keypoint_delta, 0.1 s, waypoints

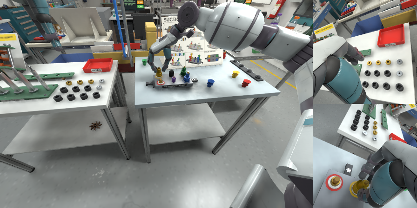R 17 298 569, 1 100 1, -100 1 7, 21, tips 21 38 153, 34 79 154, 9 79 154. L -333 113 410, 0 100 0, 62 0 -78, 119, tips 22 14 152, 30 -130 154, 6 -130 154. Base. Camera 378, 0 71 71, 100 0 0

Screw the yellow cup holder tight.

R500501501488499520507499477t499500500i500500500m500500500 L500500500500500501500501501 B500501500
